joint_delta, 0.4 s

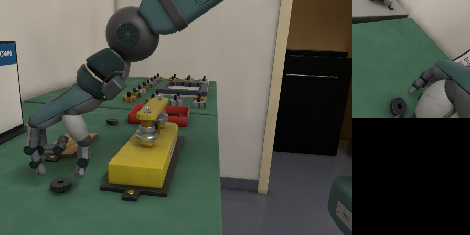R joints 13 19 107 17 0, 616 -109 38, 0 0 -100, 98 -21 0, 28, tips 15 17 124, 15 77 126, 6 44 74. Torso joints 490. Camera 521 344 245, -19 -95 -26, -98 18 4

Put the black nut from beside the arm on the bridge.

R498504506489502499t500500500i500500500m501500500
